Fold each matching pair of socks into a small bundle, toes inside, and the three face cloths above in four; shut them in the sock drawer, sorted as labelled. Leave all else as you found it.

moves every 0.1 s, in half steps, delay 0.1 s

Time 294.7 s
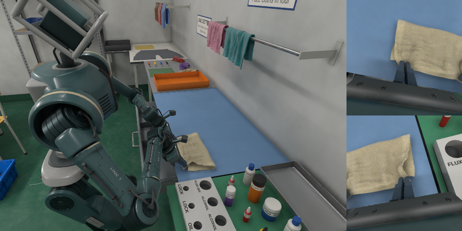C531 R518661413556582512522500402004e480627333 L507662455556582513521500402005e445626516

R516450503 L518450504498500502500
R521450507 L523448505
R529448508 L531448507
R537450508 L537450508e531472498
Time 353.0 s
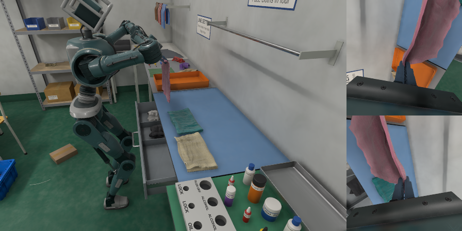C531 R493585549572567516565426514004e479552470 L481586599572567516434574485003e414552660

R477526503500500502500 L479524504500500502500
R479530504 L481528504
R483534504499500504500 L485534505499500504500
R487536503499500504500 L491536504501500504500
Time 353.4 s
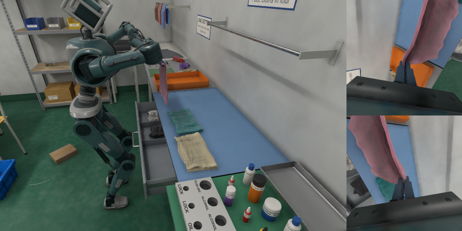C531 R488591550572568516566427515004e480554473 L477592600572568516434573485003e413555662

R499538504499500504500 L501538504501500504500
R513540505499500504500 L513538505499500504500e506512501
R531538507499500504500 L531540507e511512498
R545538508499500504500 L545538510499500504500
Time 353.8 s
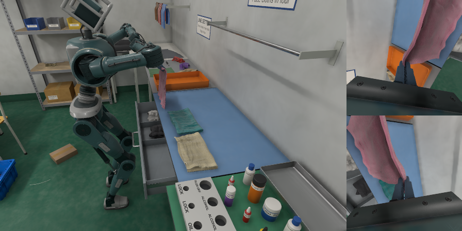C531 R489598551570570515568428515004e481557474 L478599601570570516432572485003e413557662

R549540508 L549540508
R545540508 L545538508
R541540507 L541538507
R540540506 L541540507
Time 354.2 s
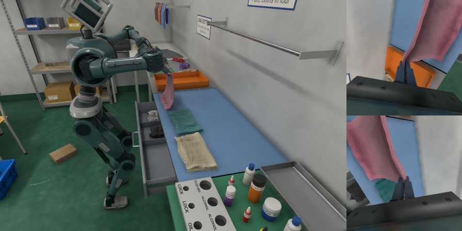C531 R499607553569571515569429515004e481563473 L488608603569571516431571485003e417561661

R542540505 L541540507
R542540505 L543540507
R541540507 L541538507
R541540509 L541540507
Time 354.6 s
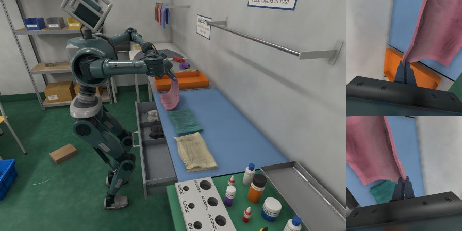C531 R508615554569571515569429515004e482568472 L497616604569571516431571485003e421565660

R541540509e501516506 L543538507e518514492
R541540507 L543540507e519512490
R541538507 L541540509e519514488
R541540509 L541540509e519518488
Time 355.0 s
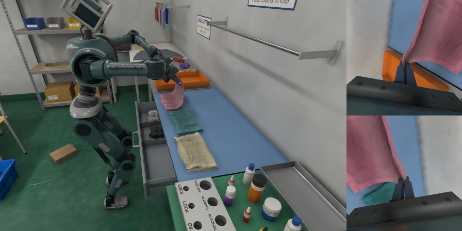C531 R517623556569570515569429515004e482572474 L506625605569571515431571485003e425568657

R541538509 L541536509e522518484
R539538508 L540536506e522518484
R536534506 L538534506e517518489
R531530507 L533530507e517514487
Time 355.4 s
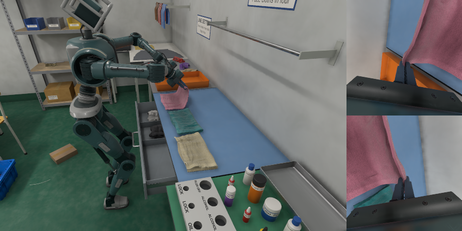C531 R526631557569571515569429515004e482577476 L515632607569571516431571485003e430572654

R527526506 L527526506
R523522505 L523520505
R520518504 L520518504
R514516503 L516516503
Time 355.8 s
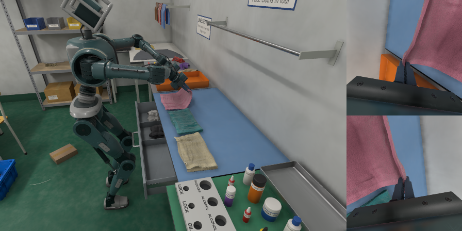C531 R531637558569571515569429515004e482580478 L520637608569571516431571485003e433575652

R508508502
hold
hold
hold
R492500498 L492500498
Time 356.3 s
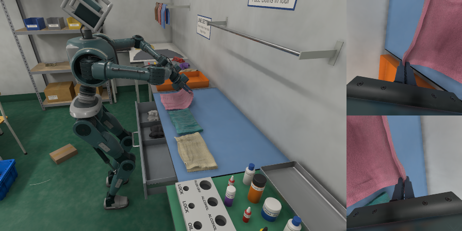C531 R533638559569570515569429515004e482581479 L522639609569571515431571485003e434576651

R482500496 L480500496
R473500494 L471500494498500500500
R467500493 L463500492
R459502489 L455500490
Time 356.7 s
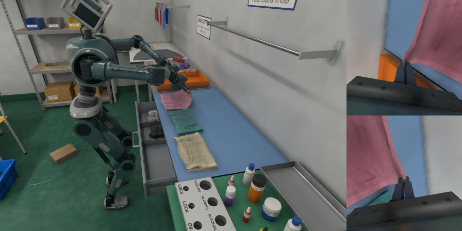C531 R530638558569570515569429515004e482581478 L518639608569571515431571485003e432576652

R453502488 L451500490
R452504488e500496492 L449502489500498500500
R453508490500500500500 L449506489
R453514490 L449516489500500498500e488506508
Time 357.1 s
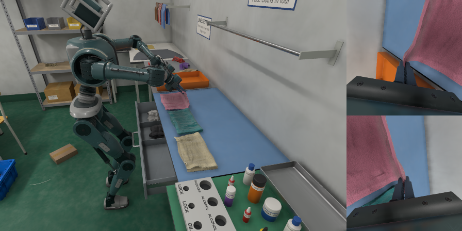C531 R520638556569570515569429515004e482581475 L509639606570570515431571484003e428577655

R453522490500500498500 L451524490
R455530490 L453530488500500498500
R457534491501500496500 L455534490500500498500
R459536491 L459536491501500496500
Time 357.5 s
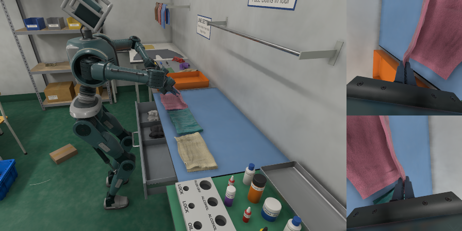C531 R511643554570569516568428515004e482584474 L498643603571569515433572485003e426579657

R461536492501500496500 L461538492501500496500
R465536492501500496500 L463540490501500496500
R469538493501500496500 L467540493501500496500
R472536496501500496500 L471538492501500496500
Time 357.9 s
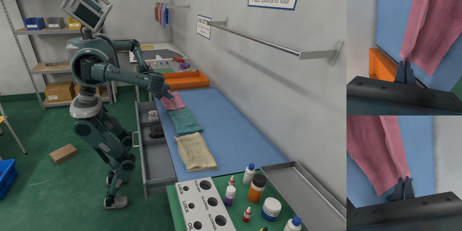C531 R503650552573567516565426514004e481590475 L490651602573567516435574485003e424586657

R477532495501500496500 L477536495501500496500
R482526496e496514507 L482530496501500496500e502518492
R488520497500500498500 L488522497
R494510499 L494512499
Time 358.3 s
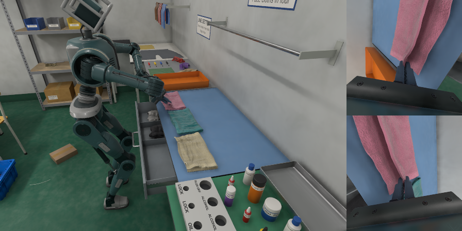C531 R498657551574565516564424514004e479595476 L485658600575565516437576486003e423591657

hold
R500500500
hold
R500500500500500500520 L500498500500500500521
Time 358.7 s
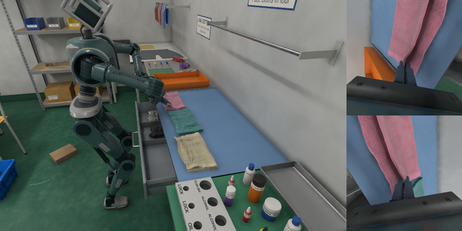C531 R497658551575564516563424514004e479596477 L484660600575564516437576486003e424592656

R498500500 L496498499
R494498499 L494498499
R493498496 L492498498502500500500
R493500496 L492498498
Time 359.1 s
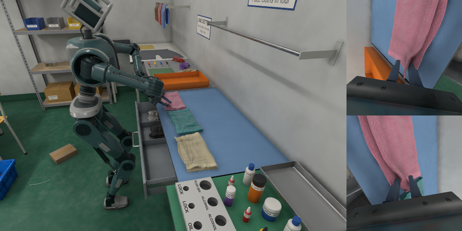C531 R496658551575564517563424514024e479596477 L483659600575564516437577486024e423592656

L495500497
R498500500
L500500500
hold
hold
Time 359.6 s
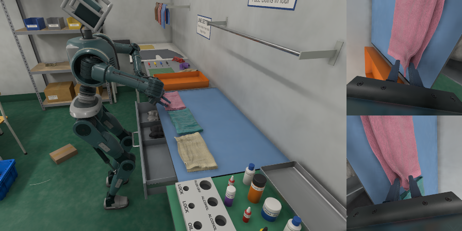C531 R495658550575564516563424514024e479596476 L482659600575564517437577486024e423592656

R484492497 L484492497
R469484493 L469486493
R459474491500498498500 L459476491500500498500
R461466490 L460466494500500500500
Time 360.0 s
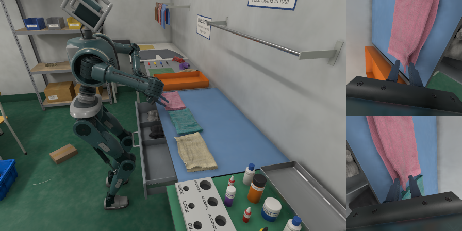C531 R491656550575564517563423514024e479596476 L478657599575564517437577486024e422592657

R481450484497500503500e509468486 L468450505499500506500
R505436475496502511500 L477436520497500514500
R526428463497500514500 L482430535496500518500e451434539
R534434454499502516500 L484434546496500520500e437434538
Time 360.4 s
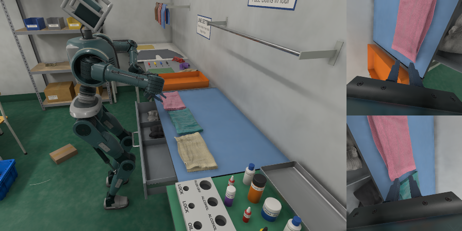C531 R489645545572568516566426515024e480591473 L472646601571569516433573485024e418587661

R536452455501510516500 L486450548496500520500e434444531
R535470462504518519500 L488466547495500522500
R534480464508524522500 L492476545495500523500
R536482467509526524500 L495480544495500523500
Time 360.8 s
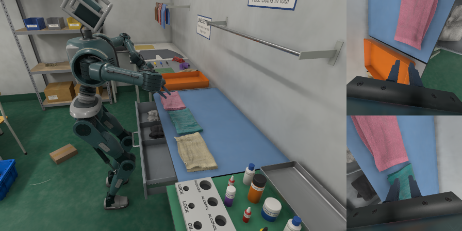C531 R496636537564576512576435508024e479581460 L469636611560579513423561483024e404575668

R536484467508526522500 L495482542495500522500
R537486469508526522500 L495484542495500522500
R537490471508526522500 L497488544495500523500
R539492471508526522500 L497490542495500523500
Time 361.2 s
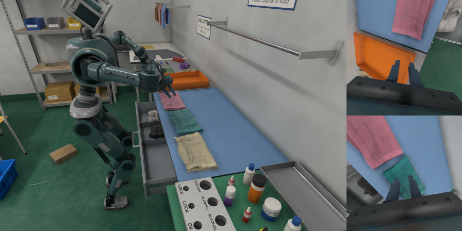C531 R504632529550586505586451487024e476579452 L468633621544589510413545481024e394571670

R536496477508524520500 L500492537494500519500
R531496480506520518500 L502494531497500516500
R523498487505514513500 L500498527497498514500
R517500489504510509500 L502500519498500510500
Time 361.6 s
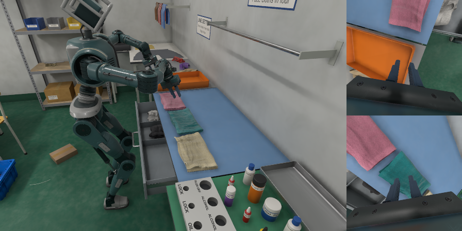C531 R511631525539592503589464472024e476578450 L468631628533594507408534480024e392570671

R509500494501506504500 L502500511499500506500
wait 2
R500500500500500500500
hold
B500498500
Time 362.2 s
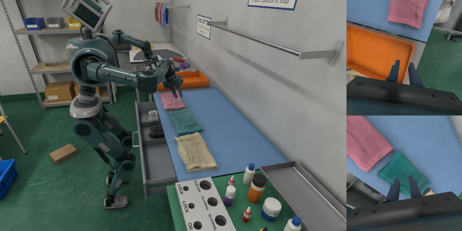C531 R512631524537593503589466469024e476578450 L468631629531595507407531480024e392570671

B499495500
B497491500
B496487500
B496483500
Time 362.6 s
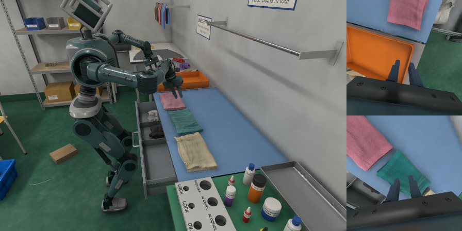C531 R512631522537593503589466469024e476578448 L468631627530595507407531480024e392570669

B495480501
B494477501
B493474501
B492471500
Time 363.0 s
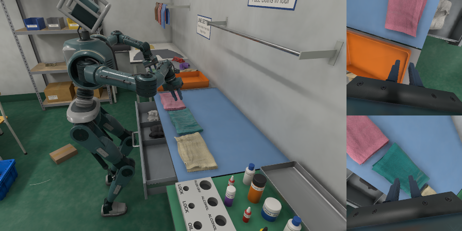C531 R512631514537593503589466469024e475578440 L468631619530595507407531479024e391570660

B491469500
B491466500
B491464501
B490463501
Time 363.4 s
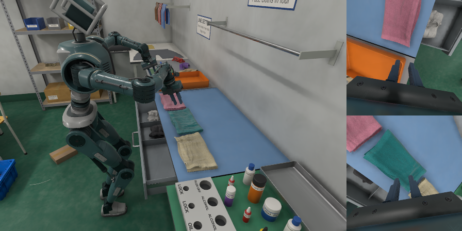C531 R511631501537593503589466469024e475578426 L467631606531595507407531479024e391570647

B489462501
B489460501
B490460501
B490459500
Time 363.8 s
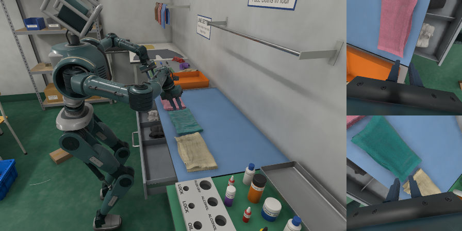C531 R510631485537593503589466470024e474578410 L466631590531595507407531479024e389570630

B489460500
B489460501
B489461501
B490462501
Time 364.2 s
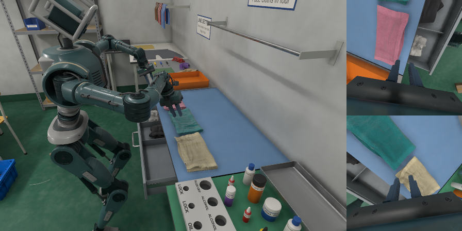C531 R509631467537593503589466470024e473578393 L465631572531595507407531479024e388570613

B490463501
B491465501
B491467500
B492470500
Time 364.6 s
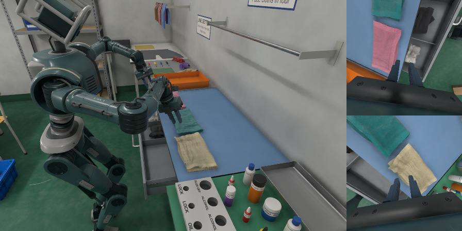C531 R508631452537593503589466470024e473578377 L464631556530595507407531479024e387570597

B493472500
B493475501
B494478501
B495482500
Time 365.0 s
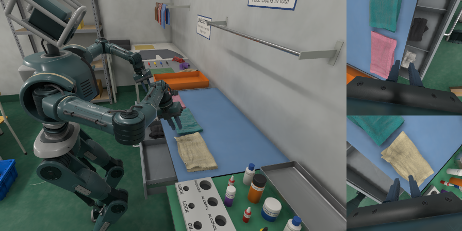C531 R508631439537593503589466470024e473578365 L464631544530595507407531479024e387570585

B496486500
B497489500
B498492500
hold
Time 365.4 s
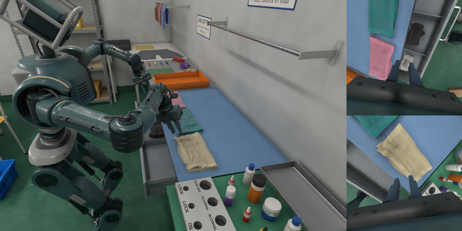C531 R508631433537593503589466470024e472578358 L463631537530595507407531479024e386570578

hold
hold
L490508510500500502540
L478514518499500506540
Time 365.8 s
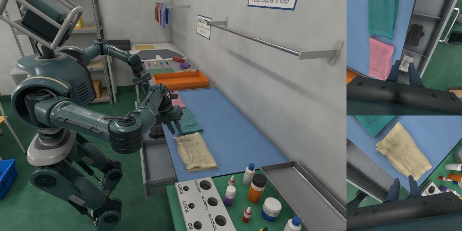C531 R508631432537593503589466470024e472578357 L463631537530595507407531479024e386570577

L465524527498500508535
L460532534498500510500
L452542539497500512500
L451548544497500514500
